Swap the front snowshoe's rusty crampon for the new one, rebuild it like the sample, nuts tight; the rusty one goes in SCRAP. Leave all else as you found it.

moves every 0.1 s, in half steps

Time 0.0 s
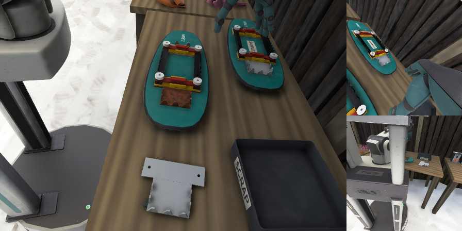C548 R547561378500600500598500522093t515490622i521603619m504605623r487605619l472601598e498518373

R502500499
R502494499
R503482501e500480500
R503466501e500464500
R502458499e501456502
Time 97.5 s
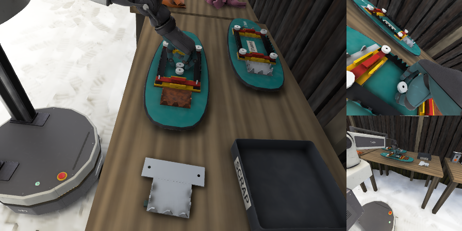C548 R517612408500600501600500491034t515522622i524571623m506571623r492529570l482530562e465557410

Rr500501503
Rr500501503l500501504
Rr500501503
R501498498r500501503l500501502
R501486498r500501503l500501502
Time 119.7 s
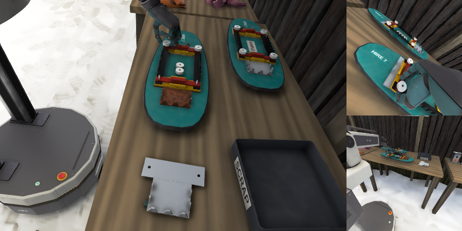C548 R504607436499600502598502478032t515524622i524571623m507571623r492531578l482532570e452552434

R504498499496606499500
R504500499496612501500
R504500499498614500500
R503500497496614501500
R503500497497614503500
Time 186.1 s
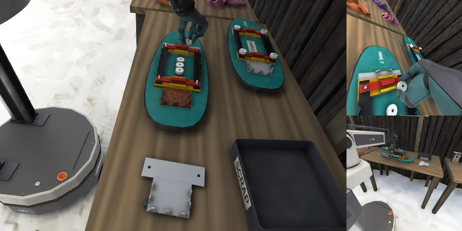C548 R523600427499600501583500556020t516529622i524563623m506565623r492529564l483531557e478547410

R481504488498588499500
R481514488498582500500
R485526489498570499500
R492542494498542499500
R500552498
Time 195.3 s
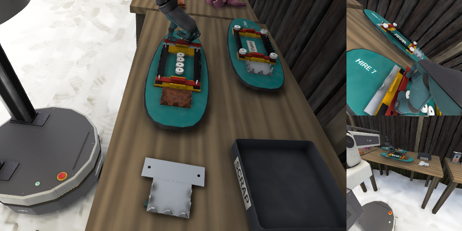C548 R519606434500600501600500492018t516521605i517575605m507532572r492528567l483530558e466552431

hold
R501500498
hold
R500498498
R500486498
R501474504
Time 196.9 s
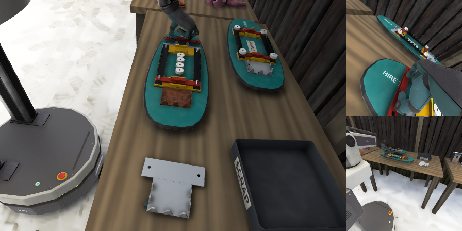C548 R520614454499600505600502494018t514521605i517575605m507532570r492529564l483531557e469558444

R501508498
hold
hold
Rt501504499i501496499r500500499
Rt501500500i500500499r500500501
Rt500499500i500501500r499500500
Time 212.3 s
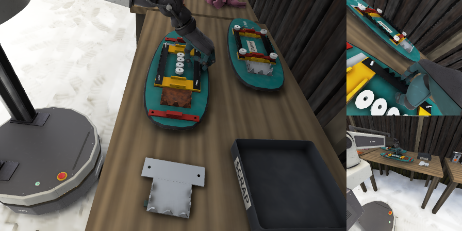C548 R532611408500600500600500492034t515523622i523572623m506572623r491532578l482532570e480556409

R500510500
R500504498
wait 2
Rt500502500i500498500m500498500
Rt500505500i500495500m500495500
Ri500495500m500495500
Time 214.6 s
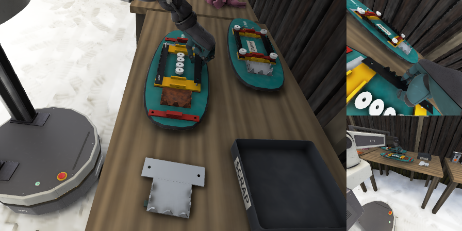C548 R532606408500600500600500492017t516531622i524563623m507563623r492529568l483530558e480552409

R501484498r500500496l500501499
R501486498
R502490500
Rr500500497
hold
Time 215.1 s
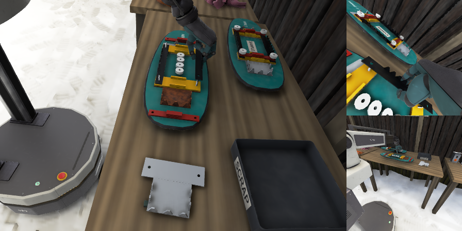C548 R532603408500600500600500492017t516531622i524563623m507563623r492528565l483531557e480550409

R500502498
hold
hold
R499486504500504500500
R497474513500514500500
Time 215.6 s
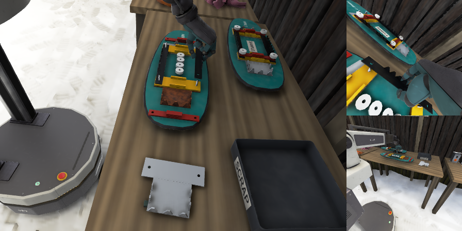C548 R532602409500600500599500489017t516531622i524563623m507563623r492528564l483531557e479549410

R490480537500540500500
R484492563500564500500
R480498581500578500500
R479498585498586500500
R480498587498588500500
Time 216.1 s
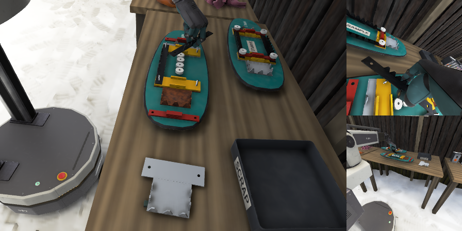C548 R527600429500600500572500430017t516531622i524563623m507563623r492528564l483531557e479547437

R480500587500588500500
R480500587500588502500
R479502585500586502500
R481512575499574502500
R486524561501560504500
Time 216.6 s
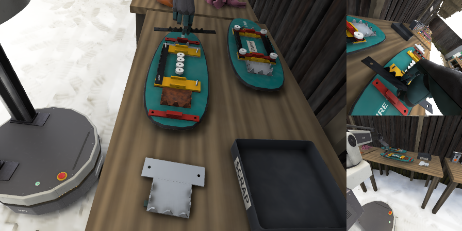C548 R521602451501600500504499400017t516531622i524563623m507563623r492528564l483531557e491548469

R494540534501536504500
R498548511500512502500
R500540500
R501524498
hold
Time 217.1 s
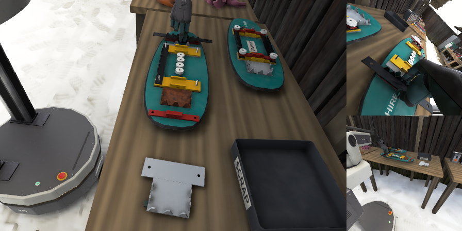C548 R520611454500600500493500400017t516531622i524563623m507563623r492528564l483531557e495556473

R500502498
R500500498
hold
Rt503519493i498489498m498489496
Rt501507498i499496499m499496499r500500499
Rt500499500i500501500m501500500r500500501l499500500
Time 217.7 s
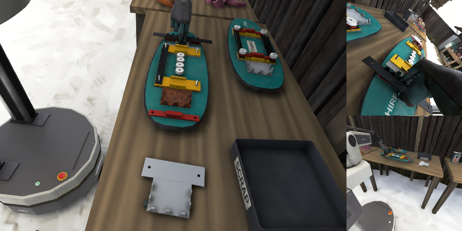C548 R520611454500600500493500400019t516529622i524563623m506563623r492528564l483531557e495556473

Rm501501500r499500500l499500500
Ri500501500m501502499r500500499l501500500
Rt500500499i500501500r500500499l501500500
Rt500498500i500503500m500503500
Rt500494499i500508499m500506500r500500503l500500502
Rt500494500m499507500r500499505l500500508
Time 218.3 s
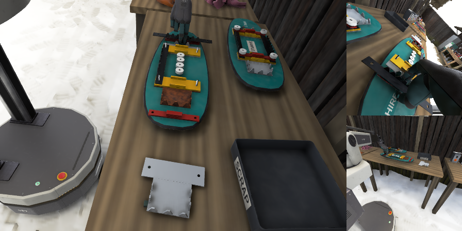C548 R520611454500600500493500400030t516525621i524569623m508569623r492528566l482531557e495556473

Rt499497500i500505499r499502509l500499508
Rm499502500r499501506l500501508
Rr500501504
Rr500501503l500501503
Rr500501503l500501502
R501496498l500501502
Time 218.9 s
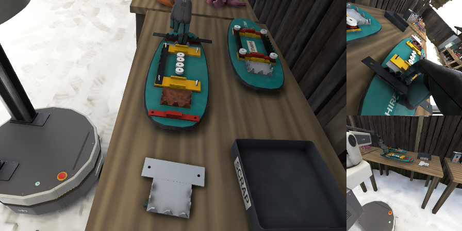C548 R520611454500600500493500400035t515523622i524572622m506572623r492530576l482531567e495556473

R501480498r500501502l500501502
R499464494500496500500l500501503
R490456476500476500500l500500502
R481456453500454500500
R471474433500432500500l500500501
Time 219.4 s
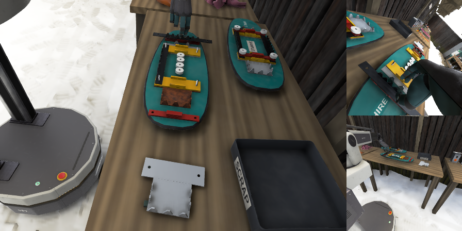C548 R519603450500600500506500400035t515523622i524572622m506572623r492531578l482532570e488548468

R466492418500418500500
R464500412500412500500
R464502412500410500500
R462502412501410498500
R463502414501412498500
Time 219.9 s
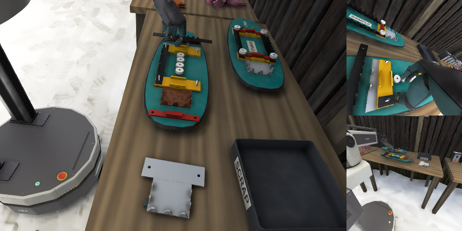C548 R508601426499600500581501442035t515523622i524572622m506572623r492531578l482532570e460547436

R466506418500416500500
R472512425500424500500
R484524452501452498500
R495532481501482498500
R499522496500496500500
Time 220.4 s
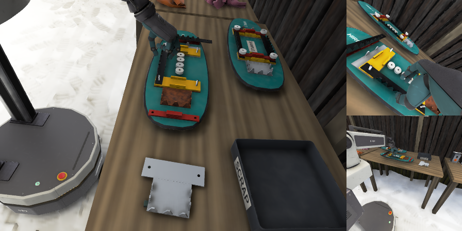C548 R502605411500600501600500492035t515523622i524572622m506572623r492531578l482532570e450551412

R501508498
hold
hold
R502512500
R502524500
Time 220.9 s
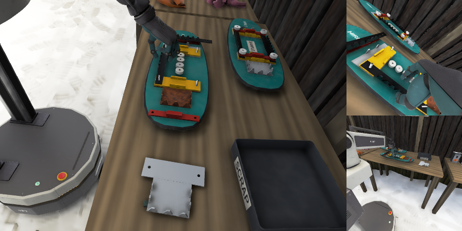C548 R502607411500600500600500492035t515523622i524572622m506572623r492531578l482532570e450553412

R502526500
R502522500
R502512500
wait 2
Rt500501500m500499500
Rt500504500i500498500m500496500
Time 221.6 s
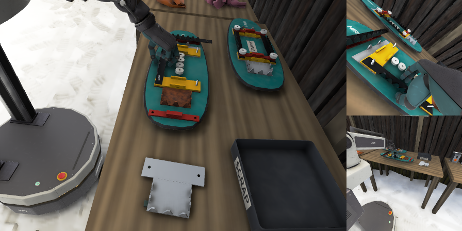C548 R502612411500600500600500492035t515523622i524572622m506572623r492531578l482532570e450556412

Rt500504500
Rt500504500m500496500
Rt500504500i500498500m500496500
Rm500496500
Rt500503500m500496500
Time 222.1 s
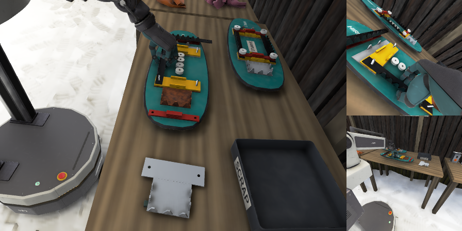C548 R502612411500600500600500492024t515529622i524569622m506566623r492531578l482532570e450556412

Rt500504500i500499500m500496500
Rt500499500m500501500
Ri500499501m500501500
Ri500499501
Ri500497500
Ri500493499
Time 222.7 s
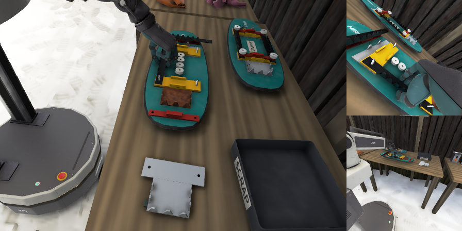C548 R502612411500600500600500492024t515528622i524568623m506566623r492531578l482532570e450556412

Ri500493499
hold
Rt501506499i499500500m500497499
Rt502516495i499495499m499492497r500499497l501500497
Rt503525491i498490497m499488495r500499496l502499496
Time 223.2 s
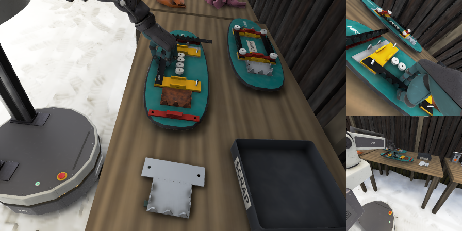C548 R502612411500600500600500492019t515531621i524564623m506564622r492531577l482532569e450556412

Rt502524490i498487496m499488495r500499496
R500494500i498486496m500487495r500499496l502499496
R500488500r500499496l501499496
R501484498r500499496l501499496
R501482498r500499496l501499496
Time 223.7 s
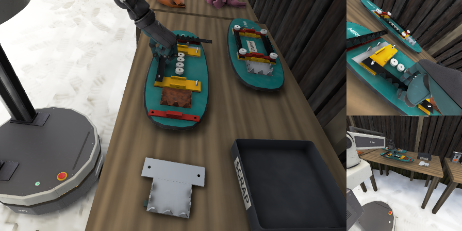C548 R502610411500600500600500492018t515531621i524564623m507564622r492529572l483530563e450554412

R502482500r500499496l501500497
R502484500r500499496
R501484498r500499496l500500498
R501484498
R502484500
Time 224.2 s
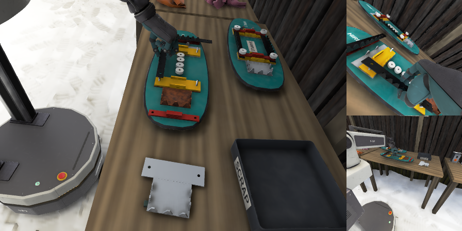C548 R502605411500600500600500492018t515531621i524563623m507564623r492528567l483530558e450551412

R500486500r500500497l500501499
R500492498
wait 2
R502500500
hold
Rt503523491r499501498
R503494495498502500500
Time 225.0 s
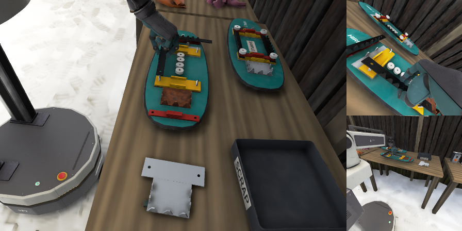C548 R502603411500600500600500492018t515531621i524563623m507564623r492528565l483531557e450549412

R503482487498508500500
R506478464500526500500
R511488427500554500500
R517498399500574500500
R520500386500584500500
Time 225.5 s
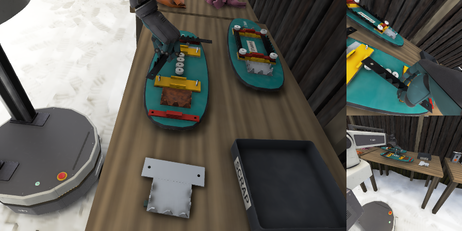C548 R504600400500600500593500464018t515531621i524563623m507564623r492528564l483531556e453546408

R521500382498588500500
R523498381496590501500
R523498381496590501500
R520498380496590501500
R519506391499582502500
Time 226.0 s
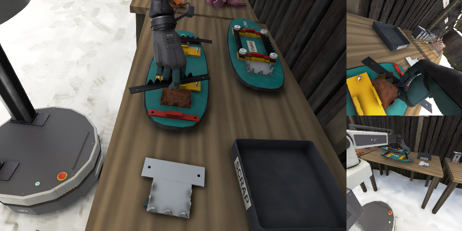C548 R510599364500600501528501404018t515531621i524563623m507564623r492528564l483531556e475546395

R518516403499572502500
R512530431497550503500
R507546469498524500500
R502546493498506500500
R500532498
